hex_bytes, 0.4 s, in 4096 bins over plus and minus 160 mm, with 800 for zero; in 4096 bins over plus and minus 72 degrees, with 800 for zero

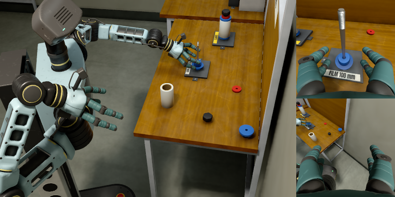R -166 709 733, 74 62 28, 43 -11 -90, 112, tips 19 -66 131, 19 66 131, -19 66 131, -19 -66 131. L 143 1084 1427, 85 52 -8, -10 0 -99, 79, tips 19 47 131, 19 -48 131, -19 -47 131, -19 47 131. Base. Camera 1156, -5 68 73, 100 7 0

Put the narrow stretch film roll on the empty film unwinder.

7FF7F87F9800800800000800800800800800800800800800800800800877AA145E6E47BF8CC4E2800800800800800800800800800800800800800800800
